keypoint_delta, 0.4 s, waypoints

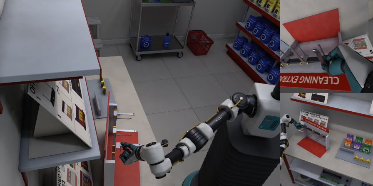R 15 955 743, -67 16 73, 0 98 -22, 0, tips 15 39 124, 20 52 126, 6 45 63, -10 43 56, -22 42 51. Base. Camera 1226, 6 65 76, 100 -10 0

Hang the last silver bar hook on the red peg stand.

R493498502496504495494503492t501511496i500487495m500500500r500499501l500500500 B500500500
